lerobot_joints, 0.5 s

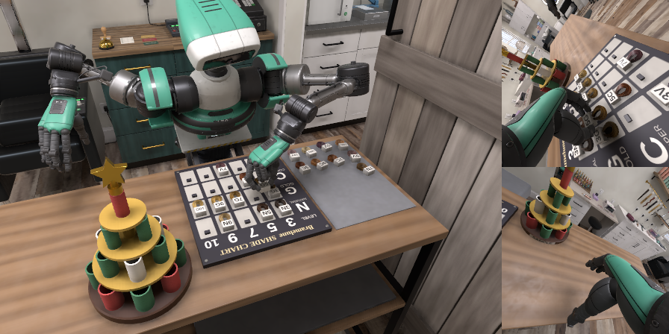R joints 79 131 -32 129 106 -73 35, 367 -436 1024, 1 -1 -100, 92 -38 1, 96, tips 15 -12 123, 21 106 124, 4 106 125, -13 107 122, -28 104 102. L joints 125 40 -94 103 115 -57 -33, 525 7 920, 17 0 -99, 0 100 0, 24, tips 15 -27 124, 23 -66 125, 6 -66 125, -11 -42 56, -22 -42 51. Torso joints 115. Base. Camera 1183 -271 1503, -75 28 -60, 35 94 0
{"right_j1.pos": 79.4, "right_j2.pos": 131.0, "right_j3.pos": -31.8, "right_j4.pos": 128.9, "right_j5.pos": 106.2, "right_j6.pos": -72.7, "right_j7.pos": 35.3, "right_grip.pos": 100, "right_thumb_x.pos": 15.0, "right_thumb_y.pos": -12.0, "right_thumb_z.pos": 123.1, "right_index_x.pos": 21.1, "right_index_y.pos": 105.6, "right_index_z.pos": 124.2, "right_middle_x.pos": 4.0, "right_middle_y.pos": 106.3, "right_middle_z.pos": 125.3, "right_ring_x.pos": -12.5, "right_ring_y.pos": 106.7, "right_ring_z.pos": 121.6, "right_little_x.pos": -28.2, "right_little_y.pos": 104.4, "right_little_z.pos": 102.2, "left_j1.pos": 125.0, "left_j2.pos": 40.3, "left_j3.pos": -94.0, "left_j4.pos": 102.5, "left_j5.pos": 115.0, "left_j6.pos": -57.4, "left_j7.pos": -33.4, "left_grip.pos": 25, "left_thumb_x.pos": 15.5, "left_thumb_y.pos": -26.9, "left_thumb_z.pos": 124.3, "left_index_x.pos": 23.5, "left_index_y.pos": -66.3, "left_index_z.pos": 125.3, "left_middle_x.pos": 6.2, "left_middle_y.pos": -65.6, "left_middle_z.pos": 125.4, "left_ring_x.pos": -10.5, "left_ring_y.pos": -42.4, "left_ring_z.pos": 56.0, "left_little_x.pos": -22.0, "left_little_y.pos": -41.8, "left_little_z.pos": 51.2, "t1.pos": 115.4, "forward.pos": 0.0, "left.pos": 0.0, "turn_left.pos": 0.0}

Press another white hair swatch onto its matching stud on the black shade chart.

{"right_j1.pos": 79.5, "right_j2.pos": 131.0, "right_j3.pos": -31.8, "right_j4.pos": 128.8, "right_j5.pos": 106.3, "right_j6.pos": -72.7, "right_j7.pos": 35.2, "right_grip.pos": 100, "right_thumb_x.pos": 14.9, "right_thumb_y.pos": -12.0, "right_thumb_z.pos": 123.1, "right_index_x.pos": 21.1, "right_index_y.pos": 105.6, "right_index_z.pos": 124.2, "right_middle_x.pos": 3.9, "right_middle_y.pos": 106.3, "right_middle_z.pos": 125.3, "right_ring_x.pos": -12.6, "right_ring_y.pos": 106.7, "right_ring_z.pos": 121.6, "right_little_x.pos": -28.2, "right_little_y.pos": 104.3, "right_little_z.pos": 102.2, "left_j1.pos": 124.1, "left_j2.pos": 37.2, "left_j3.pos": -95.1, "left_j4.pos": 101.5, "left_j5.pos": 114.3, "left_j6.pos": -54.9, "left_j7.pos": -33.2, "left_grip.pos": 9, "left_thumb_x.pos": 16.2, "left_thumb_y.pos": -34.5, "left_thumb_z.pos": 122.9, "left_index_x.pos": 22.8, "left_index_y.pos": -62.6, "left_index_z.pos": 124.5, "left_middle_x.pos": 6.0, "left_middle_y.pos": -61.1, "left_middle_z.pos": 124.2, "left_ring_x.pos": -10.8, "left_ring_y.pos": -42.6, "left_ring_z.pos": 55.7, "left_little_x.pos": -21.6, "left_little_y.pos": -41.7, "left_little_z.pos": 51.2, "t1.pos": 115.2, "forward.pos": -0.2, "left.pos": 0.1, "turn_left.pos": 0.0}
